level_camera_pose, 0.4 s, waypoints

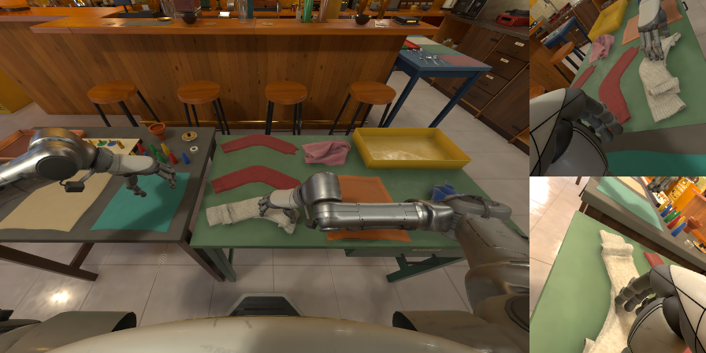R 45 572 293, -1 100 0, -93 0 37, 94, tips 10 -4 134, 25 106 136, 7 106 136, -12 106 131. L -341 457 331, 0 100 0, -87 0 -50, 69, tips 12 -8 134, 25 -94 135, 7 -93 135, -11 -94 131. Base. Head 0 50. Camera 1397, 0 77 64, 100 0 0
R511643323499600500407500537094t500500500i500500500m500500500r500500500 L415614333500600500413500450069t500500500i500500500m500500500r500500500 B500500500 E500500

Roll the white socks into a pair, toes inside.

R511644323
